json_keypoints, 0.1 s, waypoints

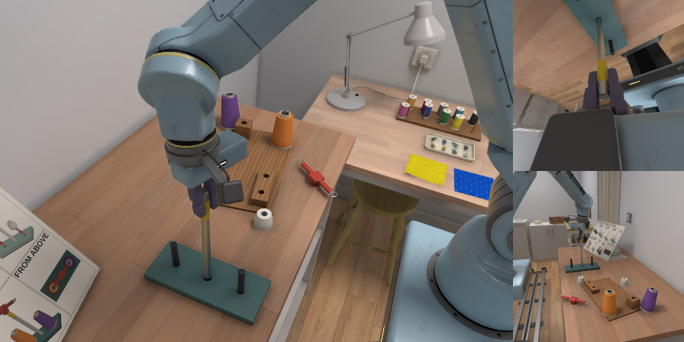R 482 153 200, -11 4 -99, -34 -94 0, 12. Camera 279 464 587, 28 -70 -65, -91 -41 6
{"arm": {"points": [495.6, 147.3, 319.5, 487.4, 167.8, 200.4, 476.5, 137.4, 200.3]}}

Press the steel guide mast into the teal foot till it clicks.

{"arm": {"points": [496.0, 147.7, 309.9, 485.5, 161.7, 190.8, 478.8, 142.7, 190.9]}}
